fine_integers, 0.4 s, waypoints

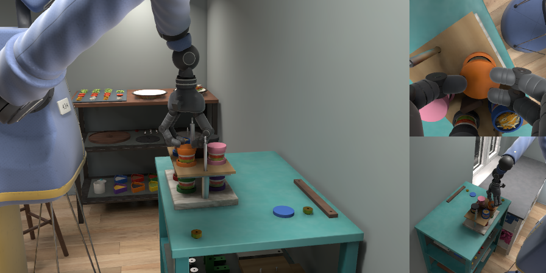R 511 -106 163, 0 1 -100, -87 49 0, 27, tips 0 -26 157, 15 24 158, -15 24 158. Base. Camera 454 -1282 530, 9 96 -27, 100 -9 0
51148,-10634,16314,-15891,27020,65,2735,0,-2555,15704,1517,2430,15829,-1517,2430,15846,0,0,0

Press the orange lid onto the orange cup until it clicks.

51360,-10734,17125,-15908,27046,63,4179,0,-3504,16355,1517,3634,16623,-1517,3589,16584,10,4,-1
